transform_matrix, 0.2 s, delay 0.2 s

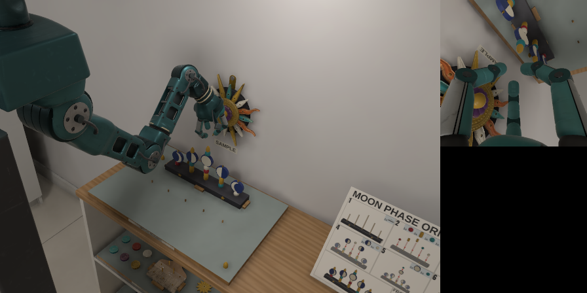R 612 -39 263, 28 8 -96, -34 94 -2, 25, tips 0 -21 153, 18 10 152, -18 10 152. Base. Camera -302 -552 952, 72 37 -58, 50 -86 8
matrix: -0.901 -0.335 0.277 0.612 -0.325 0.942 0.082 -0.039 -0.288 -0.016 -0.957 0.263; gripper: 0.025; thumb: 0.000 -0.021 0.153; index: 0.018 0.010 0.152; middle: -0.018 0.010 0.152
base: 0.000 0.000 0.000

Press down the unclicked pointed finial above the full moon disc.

matrix: -0.862 -0.507 0.008 0.613 -0.507 0.862 -0.003 -0.038 -0.005 -0.006 -1.000 0.230; gripper: 0.026; middle: -0.018 0.011 0.152
